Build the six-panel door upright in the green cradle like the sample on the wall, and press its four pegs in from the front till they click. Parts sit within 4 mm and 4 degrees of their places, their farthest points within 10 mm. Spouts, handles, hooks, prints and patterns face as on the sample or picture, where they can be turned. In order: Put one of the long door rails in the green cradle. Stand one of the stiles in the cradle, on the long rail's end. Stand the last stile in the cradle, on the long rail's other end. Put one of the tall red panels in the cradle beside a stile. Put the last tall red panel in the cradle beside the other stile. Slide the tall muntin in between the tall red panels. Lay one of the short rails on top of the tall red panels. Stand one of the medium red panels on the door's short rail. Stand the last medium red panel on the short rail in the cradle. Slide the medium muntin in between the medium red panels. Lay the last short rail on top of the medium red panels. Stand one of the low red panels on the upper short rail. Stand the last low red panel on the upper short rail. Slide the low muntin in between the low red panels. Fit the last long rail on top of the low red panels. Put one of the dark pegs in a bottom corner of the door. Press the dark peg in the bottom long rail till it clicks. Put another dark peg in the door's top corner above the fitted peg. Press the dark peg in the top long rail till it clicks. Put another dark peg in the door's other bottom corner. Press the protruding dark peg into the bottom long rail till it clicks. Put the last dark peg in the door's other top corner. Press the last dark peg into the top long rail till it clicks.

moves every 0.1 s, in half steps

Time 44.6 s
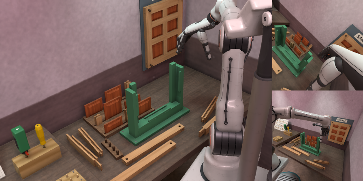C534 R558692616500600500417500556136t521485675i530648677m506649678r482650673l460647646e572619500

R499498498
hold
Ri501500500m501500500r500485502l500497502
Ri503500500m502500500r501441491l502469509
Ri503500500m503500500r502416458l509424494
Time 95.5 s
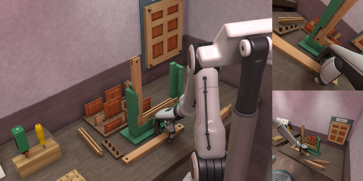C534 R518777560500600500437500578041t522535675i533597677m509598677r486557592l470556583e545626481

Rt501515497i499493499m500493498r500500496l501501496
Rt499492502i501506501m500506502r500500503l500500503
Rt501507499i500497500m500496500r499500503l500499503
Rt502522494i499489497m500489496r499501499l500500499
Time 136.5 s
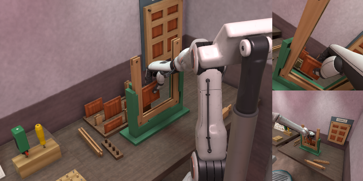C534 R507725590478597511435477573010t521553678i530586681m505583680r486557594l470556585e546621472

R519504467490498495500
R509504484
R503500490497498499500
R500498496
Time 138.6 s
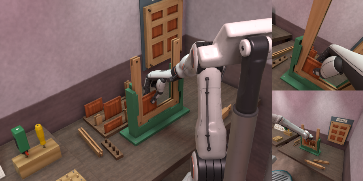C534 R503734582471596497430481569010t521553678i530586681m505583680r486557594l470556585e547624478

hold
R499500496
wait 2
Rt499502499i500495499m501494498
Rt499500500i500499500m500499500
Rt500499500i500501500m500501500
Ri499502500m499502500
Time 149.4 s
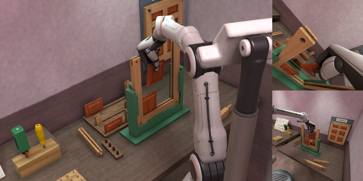C534 R508697595520597516432502573011t520546678i530579679m506578678r485560582l469559574e541618464

R542502481
R522502489501500497500
R509500494
R501498497
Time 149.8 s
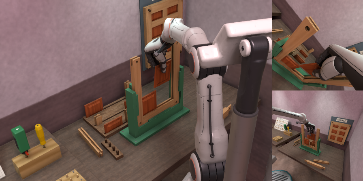C534 R515698593521596518431501573011t520546678i530579679m506578678r485560582l469559574e543617460

hold
hold
R501500504497504499500
R502502510494506496500
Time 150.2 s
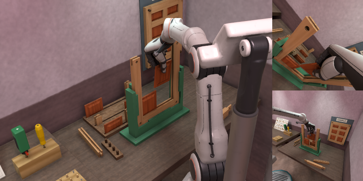C534 R515698593521596517432502574011t520546678i530579679m506578678r485560582l469559574e543617461

R503504512494506496500
R503504512496506495500
R509506512499504496500
R513510512503502497500
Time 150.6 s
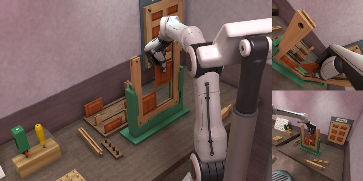C534 R516700596525596512435507576011t520546678i530579679m506578678r485560582l469559574e541619465

R514520508506500493500
R507536502509500490500
R502558499
R501574497
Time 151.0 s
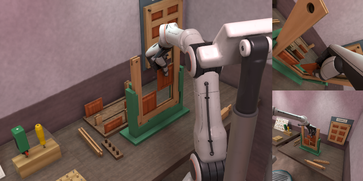C534 R518708598530594516436507577011t520546678i530578679m506578678r485560582l469559574e541619466

R501580497
R501578497
R499562498
R501550497
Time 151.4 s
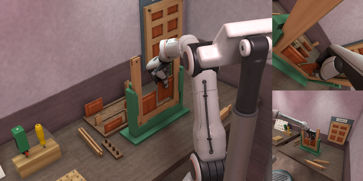C534 R518723598530594516436507577011t520546678i530578679m506578678r485560582l469559574e540621471

R501534497
R503526497
R502516499
R502514499
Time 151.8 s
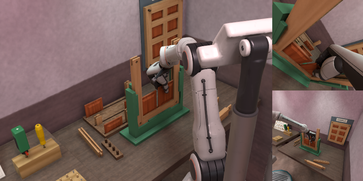C534 R518731598530594517436507577011t520546678i530578679m506578678r485560582l469559574e540622473

R502510499
hold
R501500497
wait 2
Rt499506499i500496499m500501500
Rt501500500i500499500m500499500
Rt500499500i500501500m500501500
Rt500499500i499502500m500501500
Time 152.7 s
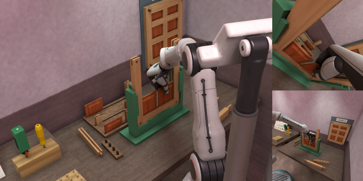C534 R518733598530594517436507577013t520545679i530579679m505579679r485560582l469559574e540622474

Rt500498500i499502500m500502500
Rt500497500i500503500m500503500
Rt501495499i501508500m501509500r500498503l501498503
Rt501493498i502513499m502513499r500498506l501498505
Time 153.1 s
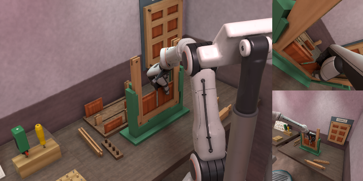C534 R519733598530594517436507577021t520541679i530584679m506584678r486559583l469558575e540622474

Rt501495498i503512499r500499506l500500505
Rm502506500r500500505l500500504
Rt501500499
Ri501500500r500500503l500500502
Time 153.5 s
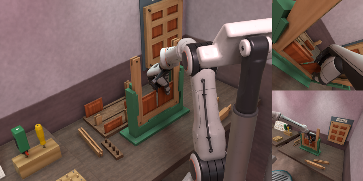C534 R519733598530594517436507577037t521537676i533595678m508595678r486558590l469557581e540622474

Rt500501500r500500503l501500502
hold
Rr500499502
Rl501499501
Rr500499501
Rl500499501
R499488498l500499501
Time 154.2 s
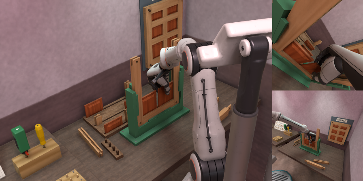C534 R518733598530594517436507577036t521538676i533595678m508595678r486557594l470556584e540622474

R499470498
R496448501502498499500
R491432510502492499500
R480438531503486503500
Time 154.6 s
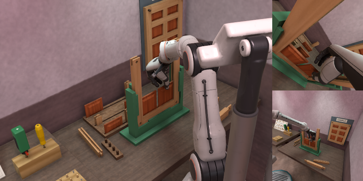C534 R518725599530594518435506576036t521538676i533595678m508595678r486557594l469555585e540621471

R469460564507482506500
R463486587507482508500
R461502593508486510500
R455510595511490511500
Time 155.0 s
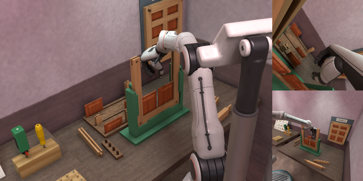C534 R509718617522594526425500566036t521538676i533595678m508595678r486557594l469555585e539627483

R448516587513494512500
R439520575514498514500
R428524569514502518500
R422530563511504523500
